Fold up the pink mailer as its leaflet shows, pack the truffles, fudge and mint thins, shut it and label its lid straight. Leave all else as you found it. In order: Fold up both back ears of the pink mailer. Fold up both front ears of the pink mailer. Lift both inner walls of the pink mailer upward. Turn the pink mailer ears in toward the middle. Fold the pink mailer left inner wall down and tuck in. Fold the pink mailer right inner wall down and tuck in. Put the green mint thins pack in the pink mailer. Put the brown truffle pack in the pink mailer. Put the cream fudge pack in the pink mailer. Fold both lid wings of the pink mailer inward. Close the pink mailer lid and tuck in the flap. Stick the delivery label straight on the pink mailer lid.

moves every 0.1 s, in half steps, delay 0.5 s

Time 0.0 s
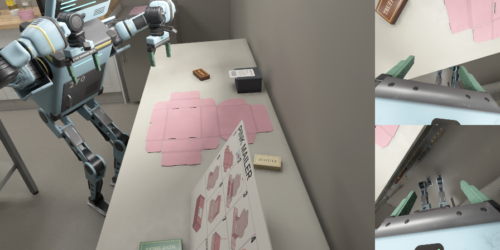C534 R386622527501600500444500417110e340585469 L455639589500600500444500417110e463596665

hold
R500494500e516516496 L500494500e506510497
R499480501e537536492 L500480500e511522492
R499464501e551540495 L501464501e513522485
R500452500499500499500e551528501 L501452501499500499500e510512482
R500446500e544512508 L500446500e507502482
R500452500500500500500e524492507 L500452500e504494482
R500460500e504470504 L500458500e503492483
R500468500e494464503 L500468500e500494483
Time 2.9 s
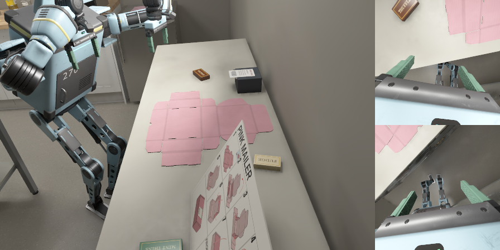C534 R394605517501600500455500411110e366586457 L455622588500600500455500411110e458601658

B521464546
B521464546
B521465545
B520466544
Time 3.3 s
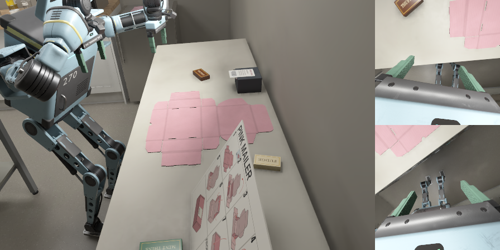C534 R405604509501600500467500405110e384586445 L455622587500600500467500405110e449601657

B519467541
B518469539
B516472535
B514476532
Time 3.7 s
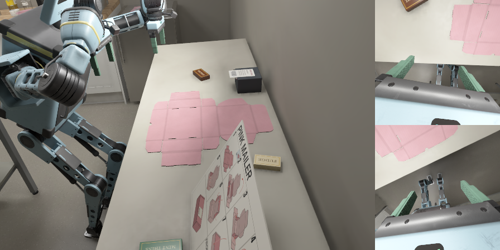C534 R417605501501600500481500402110e405586436 L455622586500600500481500402110e440601654

B512479527
B510482523
B508486518
B506490513
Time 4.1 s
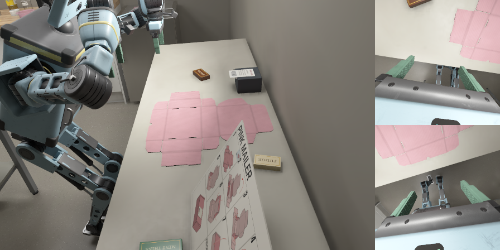C534 R428605496501600500494500400110e426586429 L456622585500600500494500400110e432601650

B503493508
hold
hold
hold
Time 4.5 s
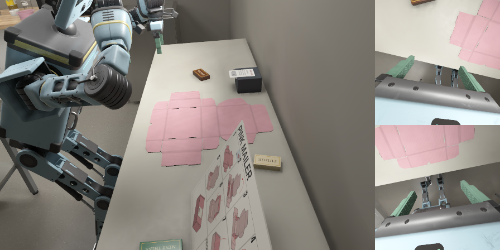C534 R436605493501600500502500400110e440586427 L457622584500600500502500400110e427601647

hold
hold
hold
hold
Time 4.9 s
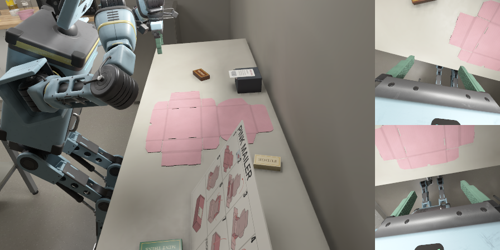C534 R438605493501600500504500400110e444586426 L457622584500600500504500400110e425601646

hold
R533524488500500500470e485500473 L526516478500500500470e512486486
R567548474501502501500e468498447 L550534454497502500500e522470471
R581558466503502500500e467498446 L560540444e524462468
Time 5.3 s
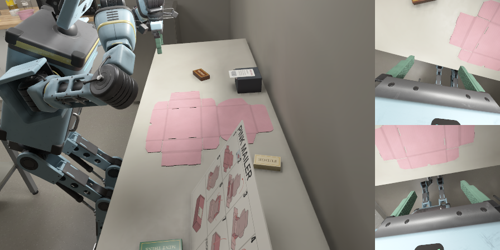C534 R438605493501600500504500400110e444586426 L457622584500600500504500400110e425601646

R580558467e469494457 L559538446e526464461
R577556470501502499500e474492467 L559538448499502499500e530484454
R578554469e486508477 L559540448497502500500e535506452
R580556470503502500500e496528484 L559540448497502500500
R580558470503502500500e503536492 L560540447
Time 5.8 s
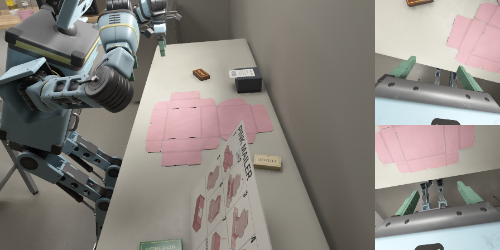C534 R445610491500600501503501400087e441586421 L462626579499600499503499400096e428598643

R578556469501502499500e506530497 L560540447497502497500
R577556470501502499500 L557538447
R577558470501502499500 L557540447497502500500
R578556471 L559540448497502500500
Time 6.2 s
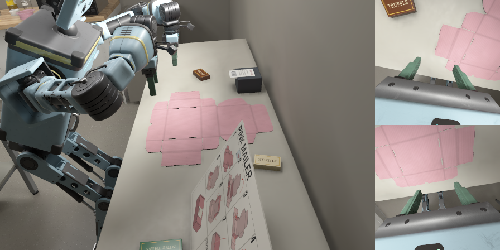C534 R462622484500600502502502400080e436586413 L475634568499600498502498400080e435594634

R578556471501502499500 L554540453
R572556474503502500500 L546540458499502499500
R560556478 L537540467
R548554484501500499500 L529544475
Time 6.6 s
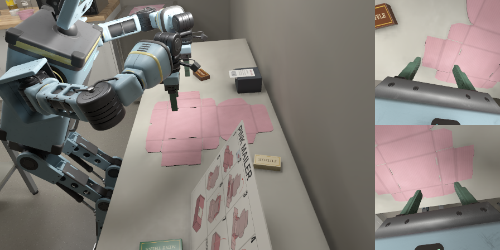C534 R479635477500600503500503400080e438593413 L488643557500600497501497400080e442598620

R534556492 L519546485499500499500
R520556497 L511548492
R510556502 L507548496
R506552503 L503544497
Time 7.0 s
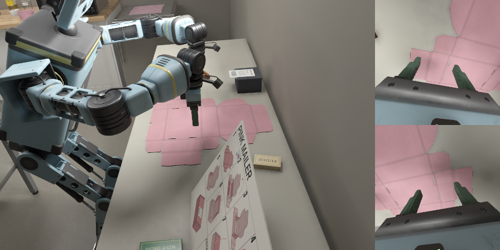C534 R496647470499600505499505400080e441599416 L500652547499600495499495400080e447602605

R503532503 L501528499
hold
hold
hold
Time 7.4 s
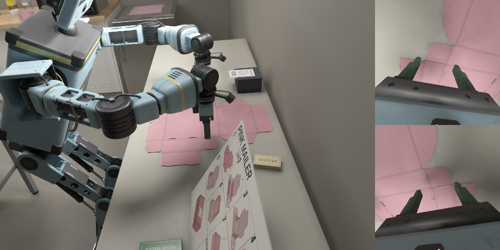C534 R504659468499600505499505400080e443605420 L505662543500600495499495400080e448608599

R500512497 L501510499
R501524496 L501522499
R501530496 L500530497
R500526497 L500526494
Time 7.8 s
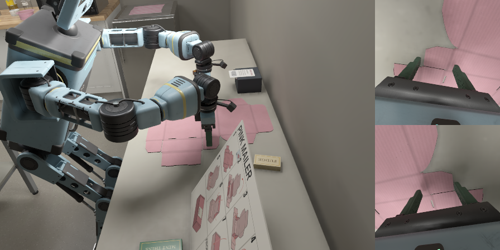C534 R505667468500600505499505400080e443609421 L505668542500600495499495400080e448611598

R500516503 L500516492
R501506510 L500508489
R501504516 L500506483
R501502518503500500500 L500502477
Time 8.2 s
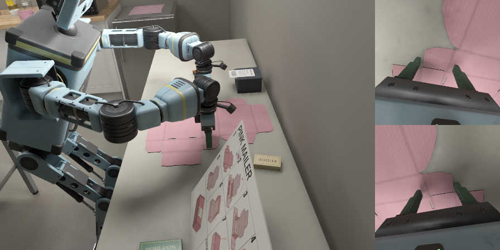C534 R504669468500600505499505400080e443610421 L505671542500600495499495400080e448612597

R500488517 L499490479
R500472520 L497474477
R500460525 L498460475
R500460531 L496458470
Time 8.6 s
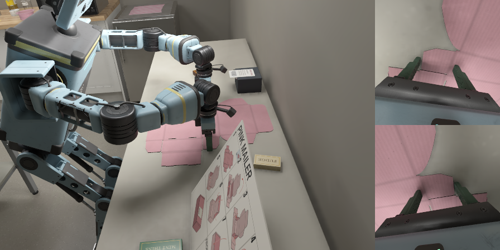C534 R505672468500600504499504400081e443611421 L505673542500600496499496400081e448614596

R500466534 L496466465
R500474534 L496474465
R498484533 L496482467
R500492525 L496490473
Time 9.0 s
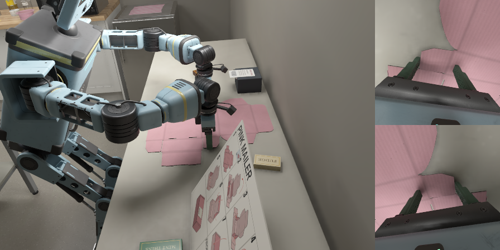C534 R505670469500600503498503400082e444610422 L506671540500600497499497400082e449613594

R497502500 L497502500
R498512475 L498512527e499504537
R499522459 L501522541e497506548
R499524459 L501524538
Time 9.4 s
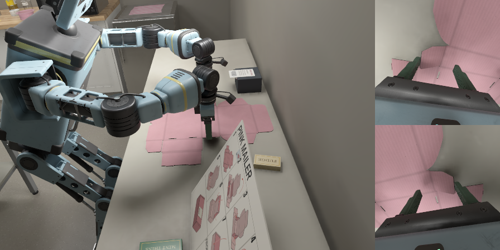C534 R505661472500600502498502400082e445606424 L505663537500600498499498400082e449608591

R499518476 L498520524
R499506493
R500500500
hold
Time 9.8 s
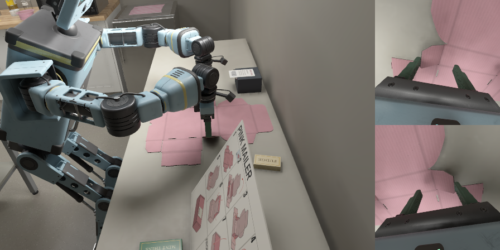C534 R505661472500600504499504400080e444606423 L505662538500600496499496400080e449608593

R500502500 L500502500
R500516500 L501516499
R500532500 L501530499
R501538501 L500538500
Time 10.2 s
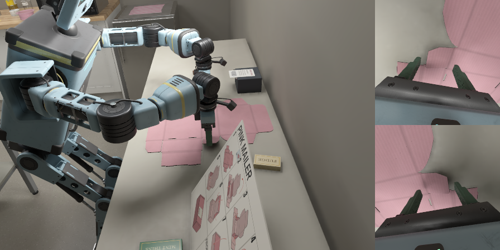C534 R504664466500600505499505400080e442608419 L505666543500600495499495400080e448610599

R500536503 L501536499
R500522508 L500522492
R500506514 L499506484
R500502517 L499504479
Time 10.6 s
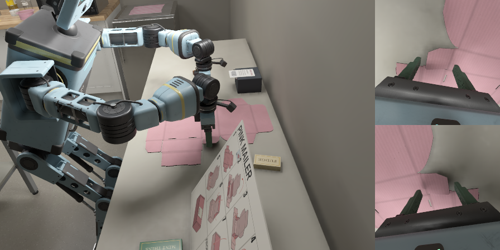C534 R504666466500600505499505400080e442609419 L505668543500600495499495400080e448610598

R501500518503500500500 L499500479
R500484517508500500500 L499484479489500500500
R501468516517500500500 L499468482480500500500
R500458520524500499500 L497458480476502501500
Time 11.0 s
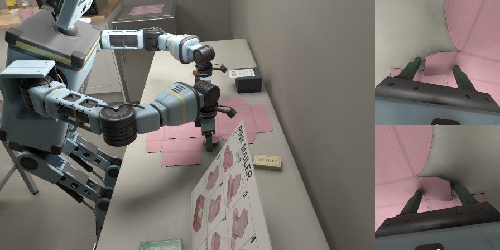C534 R505672467500600505499505400080e443612420 L505673542500600496499496400081e448614597

R500456520528500500500 L499458479472502502500
R501458521533500499500 L499458476467500501500
R501460524535500499500 L499460476465498501500
R500462528534500500500 L500462472466500500500e495506524
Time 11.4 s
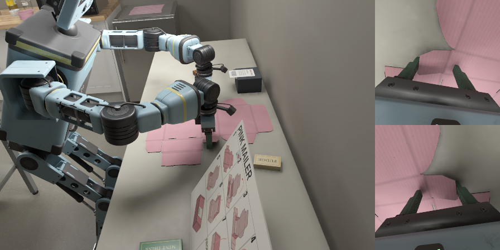C534 R505670470500600508499508400081e443611421 L505671539500600491499491400081e448614595

R502466531531500500500 L499466467470500501500e496502515
R502478540521500499500 L498478460479500501500e501502496
R501492544510500499500 L499494456490500501500e502508476
R499510542503500500500 L499510459e503510469
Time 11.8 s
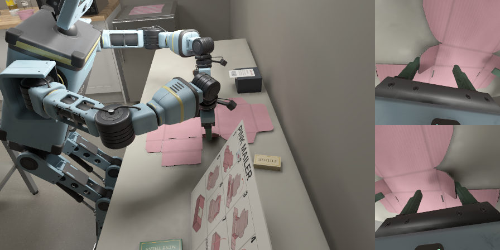C534 R505661475501595530499530405080e441611417 L505662534499595470499470405080e448614601

R501528533499500501476 L499528467501500499476e503510472
R500540523492500500500 L500540477508500500500
R501542516486500500465 L502542484514500500471
R500542511483500500500 L500540489516500499500
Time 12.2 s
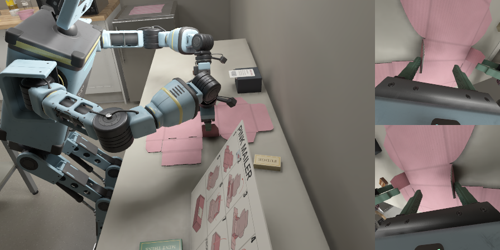C534 R505655483501588548499548412080e440613416 L505656526499588452499452412080e447615604

R501536507484500501500 L499536493516500499500
R500530503489500500500 L500532497513500499500
R500524500492500500500 L501524499508500500500
R500516500 L501516501
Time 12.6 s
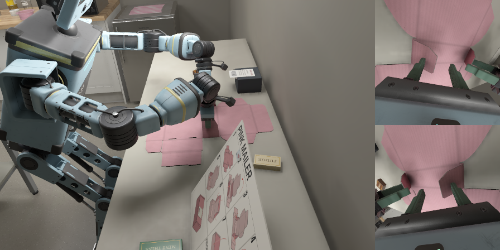C534 R505661489501590544499544410058e442615420 L505662520499590456499456410052e448616597

R500506500 L500508503
R500490494 L501492507
R499472487e497480489 L501472513
R499456482 L500456517
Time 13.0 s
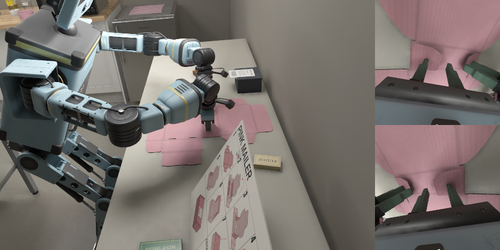C534 R505668490501594535499535406044e444616424 L505669518500594465498465406044e448617590

R499452479 L498452521
R499452476 L501452524
R499450476500500500536 L500450525500500500536
R489452474497500500500 L490452527503500500500e500470531
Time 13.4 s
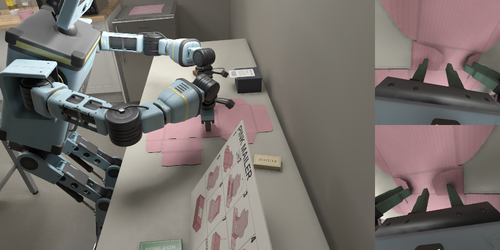C534 R505667490500594534499534406044e445616425 L505668519499594466499466406044e448617589

R475456474494500500500 L476458527506500500500
R447476474490500501500 L447476529511500500500
R420496472484500501500 L422496531517500500500
R406508472479500501500 L409506533520500500500
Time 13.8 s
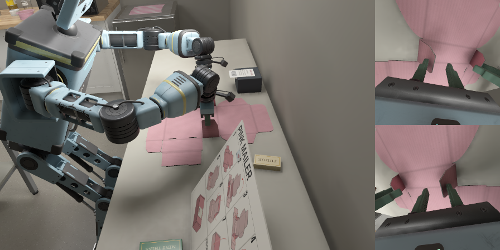C534 R505656485501594534499534406044e444610421 L505658524500594466499466406045e448613594

R404506473479500501500e464486457 L406506533520500500500e489490547
R407506473480500503500e465486461 L406508533520500500500e490486541
R410508473482500501500e467490466 L410508531520500500500
R418518476484500501500 L420518527517500500500
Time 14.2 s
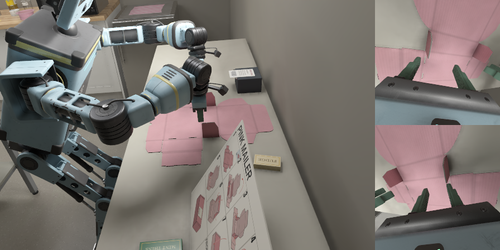C534 R496649479501596528499528404050e440606415 L496651530500596472499472404080e448608603

R430526482487500501500 L430526523513500502500
R442542486 L442542518507500502500
R451552489496500501500 L452552513504500501500
R458558491 L456558512
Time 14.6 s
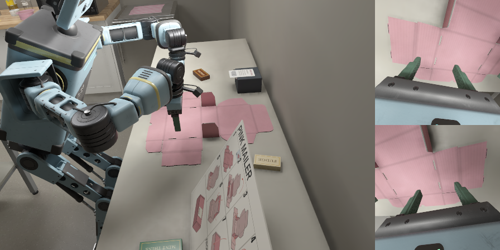C534 R475651473501599513499513401080e432604405 L476652537500599486499486401080e445606614

R463554494 L465554509
R477532497 L480534505
R493510498 L493510501
hold
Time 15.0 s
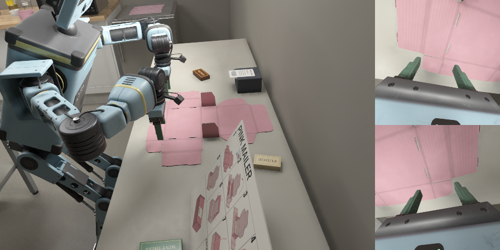C534 R461658469501600506498506400080e426605399 L461659541500600494499494400080e443607619

hold
R501512501 L501512499
R500524503 L500524497
R500528503 L497530497
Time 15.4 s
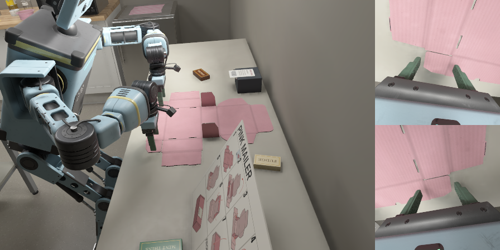C534 R454667468500600505498505400080e422609396 L455668543500600495499495400080e441614622

R501526504500498500500 L497526497
R501516507 L499514493e503500494
R501508513e510500507 L500508489
R503506517e511498509 L500508483
R503502520e510500507 L500504480
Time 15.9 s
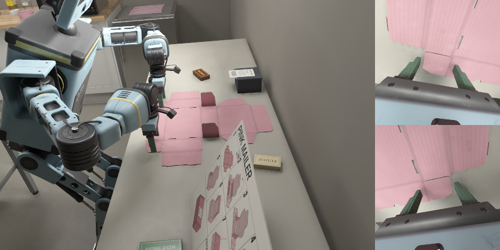C534 R454669468500600505498505400080e422611396 L455671543499600495499495400080e441615622

R501490518e506496503 L499490484
R500474520 L499474482
R500460523 L500462477
R500460528507500499506 L498462472
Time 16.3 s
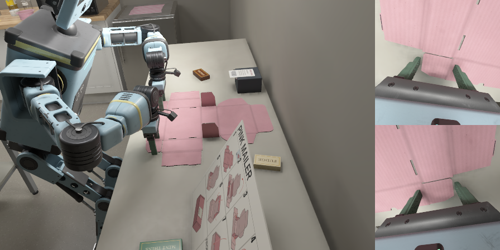C534 R454672469500600503499503400082e424611398 L455673542500600497499497400081e442615620

R500468531 L498466469
R498474533508498500500 L498474466493500498507
R500484531 L499482467492500500500
R500492523 L499490476
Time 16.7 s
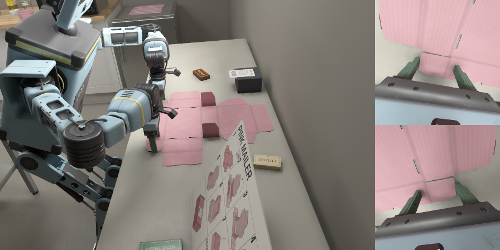C534 R455670470500600502499502400083e425610399 L455671541499600497499497400083e443614619

R500494492 L500494511497500500500
R498500463 L501500538
R498516455 L501516547
R499526459 L501526541
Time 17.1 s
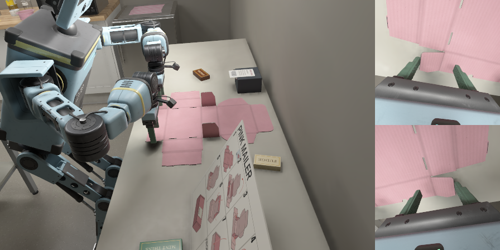C534 R455661474500600502498502400081e428607401 L455663537500600498499498400081e444610615

R500520475 L501520524
hold
hold
hold
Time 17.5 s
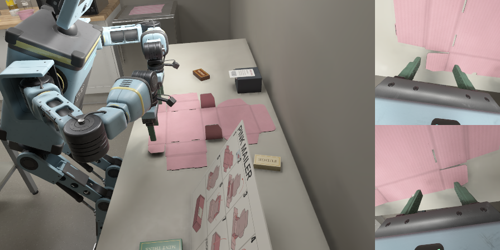C534 R455661473500600505499505400079e426607399 L455662538500600495499495400080e443610618

R513502476500494500500 L495502477500494500500
R523506458500488500500 L491506456500488500500
R519518468500490500500 L493518465500490500500
R507530490 L499530487e503510489
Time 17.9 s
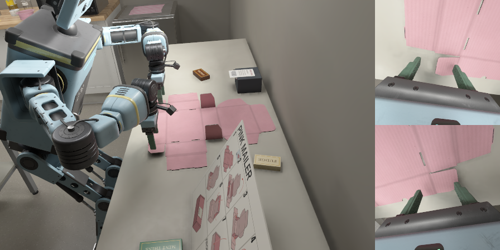C534 R455664467500600505499505400079e421608396 L455666544500600495499495400080e441612623

R500534503e503508503 L500536500
R499532504e504506504 L500532500
R498520507e506502503 L500518492
R498506513e510502507 L500506486
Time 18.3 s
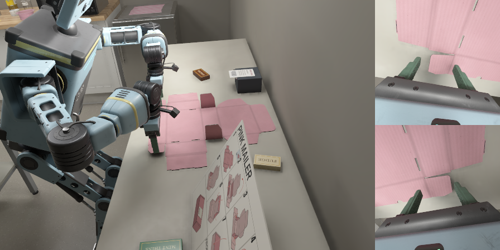C534 R458665461500600505505505400079e419608394 L454667538500600495504495400080e443613619

R500504520 L500506480
R501500521504500501500 L500502477
R500484520511500500500 L500486477489500500500
R500468514518500499500 L502470482480500500500
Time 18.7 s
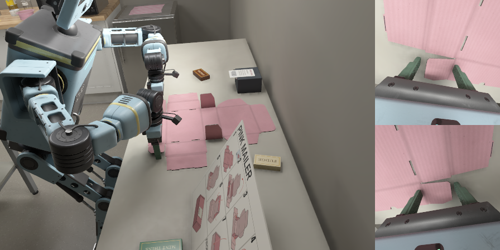C534 R458672462500600505506505400080e419610394 L454673537500600495505495400081e443616617

R497458520525500500500 L500460480473500498500
R498458524530500502500 L500458477470500498500
R498458524533500502500 L502458476467500498500
R498460524534500503500 L502460476466500500500
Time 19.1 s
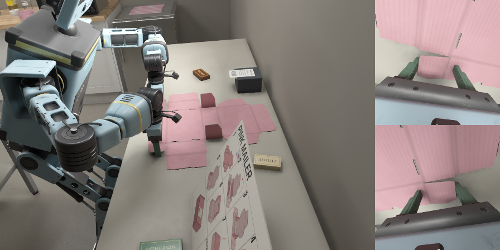C534 R458672465499600505505505400081e421611396 L454673534500600496505496400082e444616614

R500462528535500502500 L500464472466500500500
R500466534531500500500 L502468467469500500500
R499478540520500500500 L501478460479500498500e501506496
R498492544510500502500e521500513 L502490456490500498500
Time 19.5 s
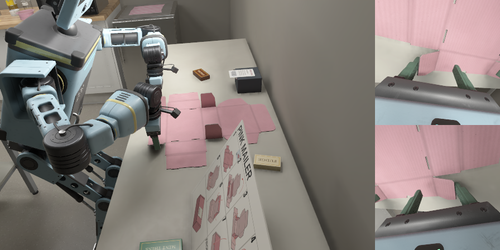C534 R458663469499597524505524403080e417609392 L454664530501597476505476403080e442616619

R498512541e525502514 L502510459
R498528533500500500477 L502528467500500500476
R500540523492500500500 L500542477508500500500
R500542514484500498471 L502542484514500500467
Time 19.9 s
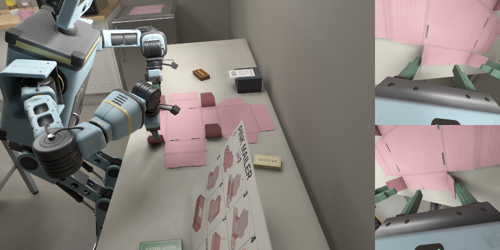C534 R457655475498589546504546411080e412609390 L454657523502589454505454411080e439620624

R498540510484500498500 L502540490517500500500
R500536508486500500500 L502534493516500502500
R501530504489500500500 L500530497511500500500
R500526503492500500500 L500526500507500499500
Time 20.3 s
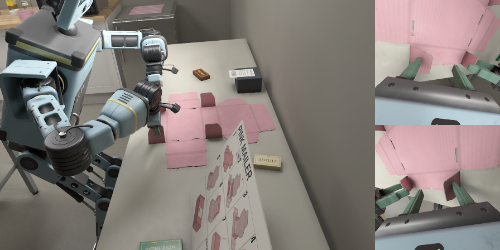C534 R457659483498588547504547412066e417610393 L455660515502588453504453412069e442621618

R500516500 L500516500
R499506499 L499510501
R499490493 L500494506
R499470487 L498476513500500503500
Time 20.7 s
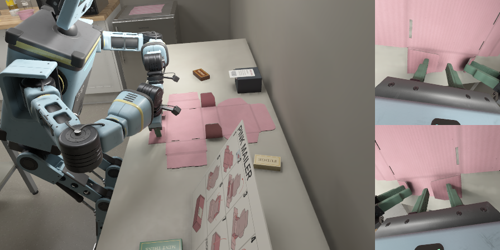C534 R457667486498593537505537407044e423613397 L455668513501593464504464407043e444622610

R500456483 L498460518
R500452480 L500452523e500468520
R502450476 L498450524
R503450472500498500536 L501450527500500500536
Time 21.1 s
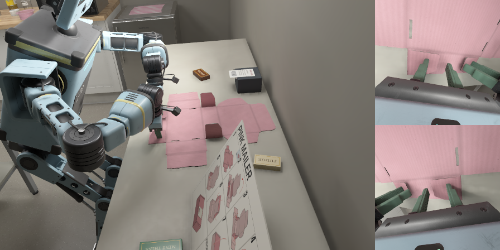C534 R457668486499594534505534406043e424613399 L455669513502594466504466406043e445622609

R509452466497498500500 L505452534503500500500
R518460458492500500500e490474493 L515458544508500500500
R538478441483500500500 L533478560517500500500
R556496426476500498500 L550496577523500500500
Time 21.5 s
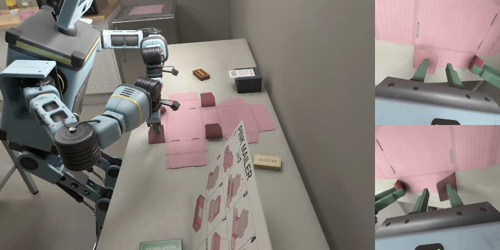C534 R457659481499594534505534406044e422610396 L455660517502594466505466406044e444618612

R562506420473500498500 L554506584527500502500
R560508422475500500500 L554506584527500502500
R553516431477500500500 L546514573521500502500
R546526444484500498500 L540526561514500500500e494496514
